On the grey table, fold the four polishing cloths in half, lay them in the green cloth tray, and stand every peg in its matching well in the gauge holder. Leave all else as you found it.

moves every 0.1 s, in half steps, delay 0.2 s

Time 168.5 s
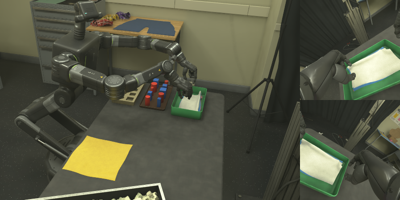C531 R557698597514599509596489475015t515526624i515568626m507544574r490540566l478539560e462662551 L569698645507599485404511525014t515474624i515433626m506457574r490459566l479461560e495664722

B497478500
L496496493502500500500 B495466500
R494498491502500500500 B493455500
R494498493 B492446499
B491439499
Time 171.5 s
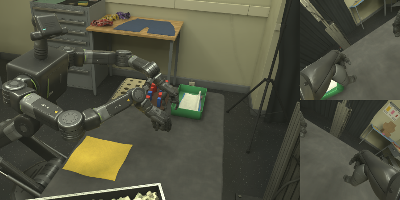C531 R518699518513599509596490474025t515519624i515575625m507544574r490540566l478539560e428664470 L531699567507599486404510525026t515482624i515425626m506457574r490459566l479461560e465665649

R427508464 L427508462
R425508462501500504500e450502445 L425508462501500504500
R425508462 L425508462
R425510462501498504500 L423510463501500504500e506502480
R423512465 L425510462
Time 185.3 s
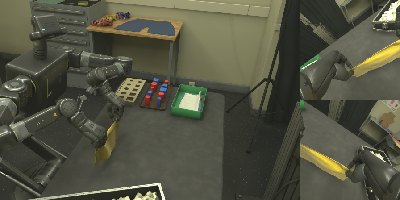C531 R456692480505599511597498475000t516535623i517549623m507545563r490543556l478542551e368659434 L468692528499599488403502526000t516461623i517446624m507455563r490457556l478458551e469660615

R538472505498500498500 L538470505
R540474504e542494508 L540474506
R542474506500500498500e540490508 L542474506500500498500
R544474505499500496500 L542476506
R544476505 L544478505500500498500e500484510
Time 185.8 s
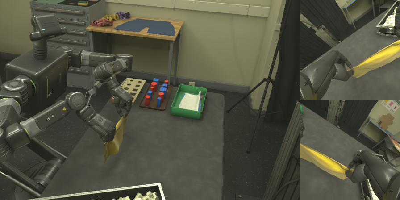C531 R467684481506599511597497474000t516535623i517549623m507545563r490543556l478542551e379657436 L478685529500599488403503526000t516461623i517446624m507455563r490457556l478458551e469657617

R544480505 L546480507
R544482505 L546482507499498496500
R542486506500500498500 L542486506
R538488505 L536490505
R530490506 L530490506
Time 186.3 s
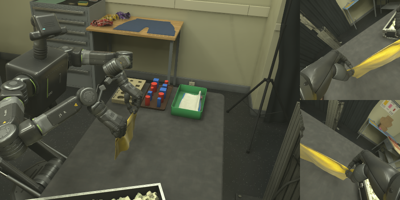C531 R477680482507599511597496475000t516535623i517549623m507545563r490543556l478542551e389656439 L489681529501599487403504525000t516461623i517446624m507455563r490457556l478458551e469654619

R524492505 L526492505
R517494505 L519494504498500498500
R515496503500500498500 L513496503
L507498503
hold
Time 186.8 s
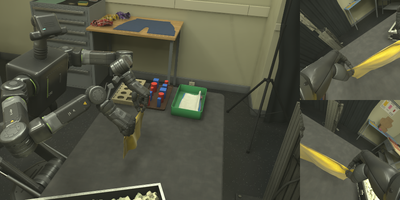C531 R485679482508599511597495475000t516535623i517549623m507545563r490543556l478542551e394656441 L496679530502599487403505525000t516461623i517446624m507455563r490457556l478458551e469654620

L498498502
hold
hold
hold
hold
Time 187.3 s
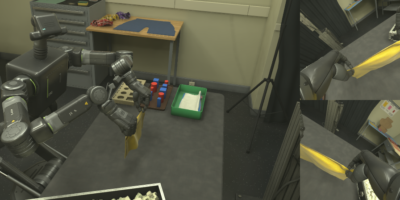C531 R485679482508599510597495475000t516535623i517549623m507545563r490543556l478542551e394656441 L497679530502599487403505525000t516461623i517446624m507455563r490457556l478458551e469654620

hold
hold
hold
hold
hold
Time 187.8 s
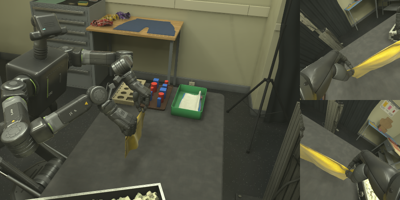C531 R485679482508599510597495475000t516535623i517549623m507545563r490543556l478542551e394656441 L497679530502599487403505525000t516461623i517446624m507455563r490457556l478458551e469654620

hold
hold
hold
hold
B501504500
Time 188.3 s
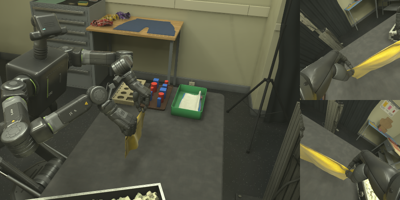C531 R485679482508599510597495475000t516535623i517549623m507545563r490543556l478542551e394656441 L497679530502599487403505525000t516461623i517446624m507455563r490457556l478458551e469654620

B502512500
B503524500
B505536500
B506547501
B507555501
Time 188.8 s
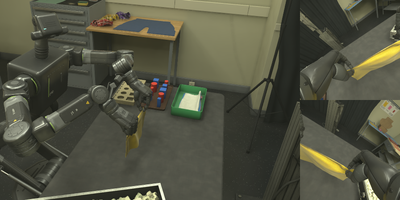C531 R487679487508599511597495475000t516535623i517549623m507545563r490543556l478542551e398656450 L499679535502599487403505525000t516461623i517446624m507455563r490457556l478458551e473654628

B508561501
B509565500
B510568500
B510570500
B509567501
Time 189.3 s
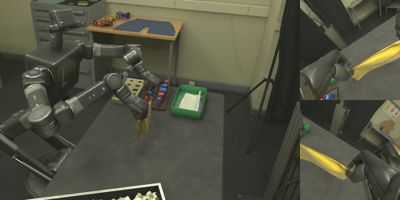C531 R500679520508599511597495475000t516535623i517549623m507545563r490543556l478542551e410656479 L512679567502599487403505525000t516461623i517446624m507455563r490457556l478458551e484654658

B509564501
L496496499 B508558501
B507549500
B505539500
B504528500
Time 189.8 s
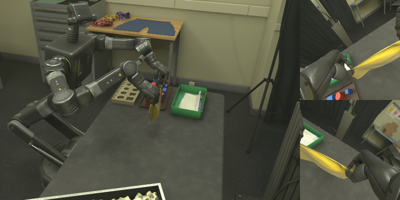C531 R513679550508599510597495475000t516535623i517549623m507545563r490543556l478542551e422656508 L524679598502599486403505525000t516461623i517446624m507455563r490457556l478458551e496654687

B502517500
hold
L497498496502500500500
R497498496
hold
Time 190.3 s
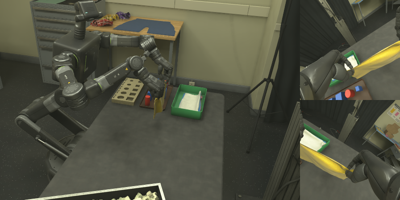C531 R516679558508599510597495475000t516535623i517549623m507545563r490543556l478542551e425656516 L527679605502599486403505525000t516461623i517446624m507455563r490457556l478458551e499654694

hold
hold
hold
hold
hold
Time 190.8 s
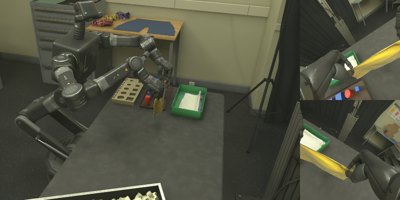C531 R516679557508599510597495475000t516535623i517549623m507545563r490543556l478542551e425656516 L527679605502599487403505525000t516461623i517446624m507455563r490457556l478458551e499654694

hold
hold
R504498507 L504498507
R507498515 L507498515
R513496522 L515496522
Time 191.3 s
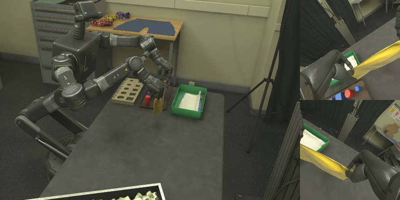C531 R515679557508599511597495475000t516535623i517549623m507545563r490543556l478542551e425656516 L527679605502599487403505525000t516461623i517446624m507455563r490457556l478458551e499654694

R518496529500500498500 L518496529500500498500
R526496536 L526496536
R529498541 L529498541
R532496545498502498500 L532496547498500498500
R532496549 L535496550
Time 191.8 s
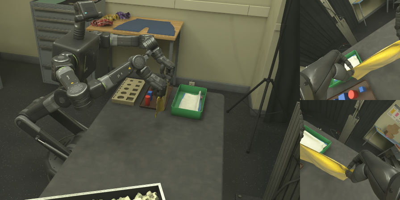C531 R521679564509599511597494475000t516535623i517549623m507545563r490543556l478542551e432656520 L533679612503599487403506525000t516461623i517446624m507455563r490457556l478458551e499655701

R535496550499500496500 L533496550
R533496550 L532496549500500498500
R530498549 L532498549e494500540
R530496549 L532498549500500498500
R530498549500502498500e538490535 L531496551
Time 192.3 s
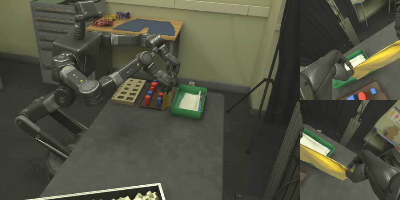C531 R529679575510599510597492475000t516535623i517549623m507545563r490543556l478542551e443656528 L541679623504599486403507525000t516461623i517446624m507455563r490457556l478458551e498656711

R530498547 L530496549500502498500
R530498547 L530498549
R528496547 L528498547
R528498547 L528498547
R528498547500500498500 L528496547
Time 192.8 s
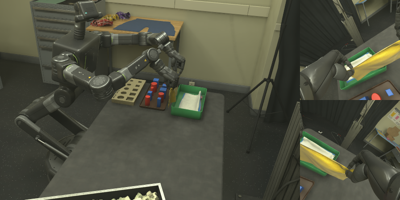C531 R538679587511599510596492474000t516535623i517549623m507545563r490543556l478542551e453654537 L549679635505599486404508526000t516461623i517446624m507455563r490457556l478458551e496657720

R528498547 L528498549
R526500548 L526500548e489498529
R523506544 L524506546
R521512543 L523512542
R519514535 L517516535
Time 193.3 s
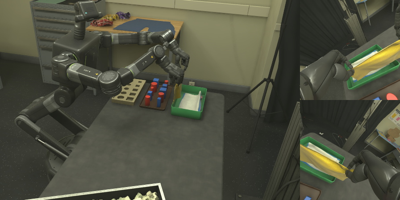C531 R545679599511599509596491474000t516535623i517549623m507545563r490543556l478542551e461654548 L557679647505599486404508526000t516461623i517446624m507455563r490457556l478458551e494657727

R516514527 L514514528
R508510521 L510508520
R505506513 L505506513
R501502506 L502502508
hold
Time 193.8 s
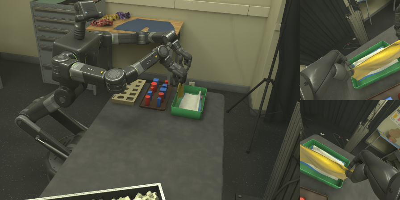C531 R550683607511599509596491474000t516535623i517549623m507545563r490543556l478542551e464655555 L561683654505599486404508526000t516461623i517446624m507455563r490457556l478458551e492659731

hold
hold
hold
hold
R495496497 L495496497
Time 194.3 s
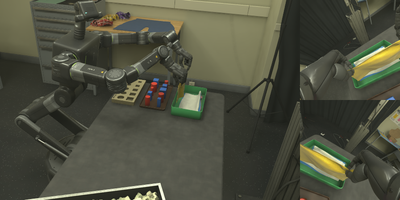C531 R550683607512599509596491474000t516535623i517549623m507545563r490543556l478542551e464655555 L562683655505599486404508526000t516461623i517446624m507455563r490457556l478458551e492660731

hold
L497496496
hold
L498498498
hold
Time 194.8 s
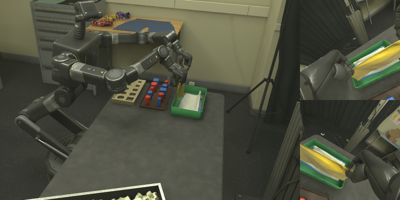C531 R550683607512599510596491474000t516535623i517549623m507545563r490543556l478542551e464655555 L561683655505599486404508526000t516461623i517446624m507455563r490457556l478458551e492659731

hold
hold
hold
hold
hold
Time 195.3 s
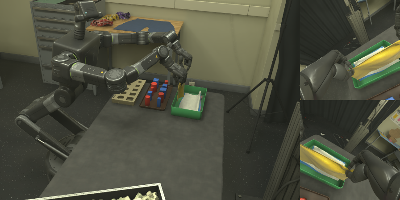C531 R550683607512599509596491474000t516535623i517549623m507545563r490543556l478542551e464655555 L561683655505599486404509526000t516461623i517446624m507455563r490457556l478458551e492660731

R498498498
hold
hold
hold
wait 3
R498500498 L498498498
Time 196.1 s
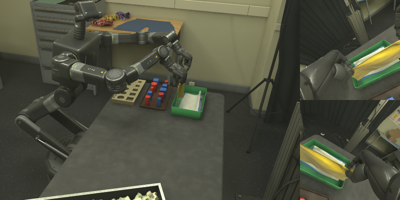C531 R550683607512599509596491474000t516535623i517549623m507545563r490543556l478542551e464655555 L561683655505599486404508526000t516461623i517446624m507455563r490457556l478458551e492660731

R496502499 L496502501
R496506501 L496506501
R496508501 L496508503
R496510503e500500500 L496510503
R495512503 L495512503
